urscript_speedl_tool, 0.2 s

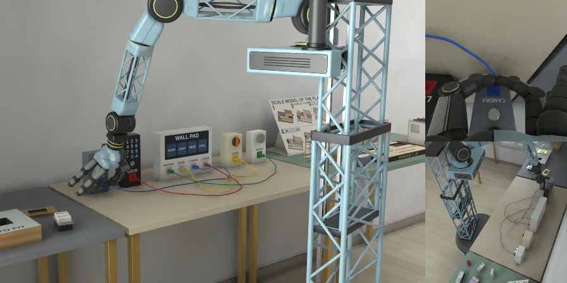R -407 602 2135, -29 93 24, -72 -5 -69, 0, tips 0 -14 159, 30 125 157, 0 8 162, -30 124 157. Base. Camera 638, 0 20 98, 100 -1 0

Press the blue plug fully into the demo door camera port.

speedl(in_tool([-0.030, -0.004, 0.009, 0.00, 0.00, 0.00]), a=5)
rq_move(255)
set_thumb([0.000, 0.013, -0.003])
set_index([0.000, -0.021, 0.019])
set_middle([0.000, -0.003, -0.006])
set_ring([0.000, -0.016, 0.018])
set_base([-0.001, 0.000, 0.00])
